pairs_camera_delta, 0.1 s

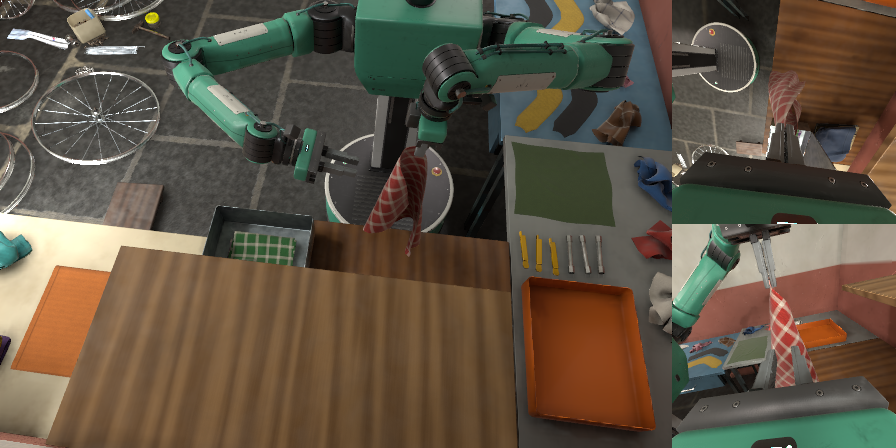R 36 -128 1041, 97 24 8, -18 87 -46, 22. L 173 -154 959, -7 46 88, -14 87 -47, 2. Base. Camera 1277, -1 -47 -88

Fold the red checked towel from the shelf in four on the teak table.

R: position x=+29 y=-8 z=-25 rotation rx=-0.2 ry=+2.8 rz=-1.5 | L: position x=+0 y=+0 z=+0 rotation rx=+0.0 ry=+0.0 rz=+0.1 grip=-2 | base forward=+0 left=+0 turn_left=+0.0
